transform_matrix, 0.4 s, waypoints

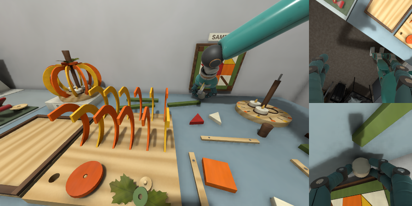R 536 -483 11, 36 -44 -82, 84 54 8, 31, tips 0 -24 145, 12 25 147, -12 24 146. L 299 371 316, 0 0 -100, 0 -100 0, 126, tips 0 75 145, 12 -74 147, -12 -74 147. Base. Head -25 29. Camera 190 -39 234, 79 -37 -48, -43 -90 0
right matrix: -0.410 0.838 0.361 0.536 0.719 0.540 -0.437 -0.483 -0.561 0.081 -0.824 0.011; gripper: 0.031; thumb: 0.000 -0.024 0.145; index: 0.012 0.025 0.147; middle: -0.012 0.024 0.146
left matrix: 1.000 0.003 0.005 0.299 0.003 -1.000 -0.002 0.371 0.005 0.002 -1.000 0.316; gripper: 0.126; thumb: 0.000 0.075 0.145; index: 0.012 -0.074 0.147; middle: -0.012 -0.074 0.147
base: 0.000 0.000 0.000
head: -0.441 0.499

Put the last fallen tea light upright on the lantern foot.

right matrix: -0.410 0.837 0.361 0.520 0.719 0.541 -0.436 -0.481 -0.560 0.080 -0.824 0.016; gripper: 0.016; thumb: 0.000 -0.013 0.142; index: 0.012 0.016 0.145; middle: -0.012 0.017 0.144
left matrix: 1.000 0.003 0.004 0.300 0.003 -1.000 -0.002 0.371 0.004 0.002 -1.000 0.317
